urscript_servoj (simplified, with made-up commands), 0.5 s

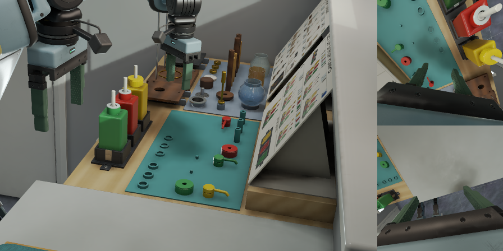R joints 139 53 -85 109 -70 107 -120, 443 -263 309, 0 -1 -100, 0 -100 1, 110. L joints 137 59 -108 111 100 -86 -76, 470 307 166, -1 0 -100, -81 59 0, 58. Torso joints 404. Base. Camera 887 -1062 717, -24 87 -43, 95 30 6
right: servoj([2.4234, 0.9216, -1.4820, 1.8976, -1.2146, 1.8666, -2.1027])
right: rq_move(0)
left: servoj([2.3952, 1.0303, -1.8876, 1.9340, 1.7437, -1.4999, -1.3303])
left: rq_move(121)
set_torso([0.404])
set_base([0.000, 0.000, 0.0000])

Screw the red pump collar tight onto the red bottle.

right: servoj([2.4037, 0.9259, -1.4917, 1.9038, -1.2251, 1.8521, -2.1063])
left: servoj([2.2258, 0.7758, -1.9330, 1.5371, 1.7201, -1.3562, -0.5506])
set_torso([0.411])
